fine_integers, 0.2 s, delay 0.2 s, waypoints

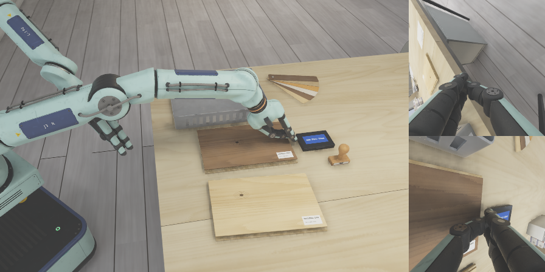R 730 -839 30, 41 -42 -81, 57 -58 58, 0, tips 0 18 174, 15 26 191, -15 26 191. L 375 -427 41, 2 -64 -77, -3 77 -64, 0, tips 0 -23 171, 15 -28 191, -15 -28 191. Camera -46 -1057 777, 59 41 -70, 57 -82 1
73038,-83885,3000,23572,9615,3099,0,0,1838,17441,1517,2596,19143,-1517,2593,19143,37520,-42733,4088,-533,29399,-10676,0,0,-2276,17120,1517,-2820,19147,-1517,-2815,19146

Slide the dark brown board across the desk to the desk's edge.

73106,-83989,1363,23570,9618,3103,0,0,4362,15293,1517,2012,19076,-1517,2015,19077,37500,-42833,4100,-525,29404,-10666,0,0,-4076,15520,1517,-1985,19047,-1517,-1951,19047
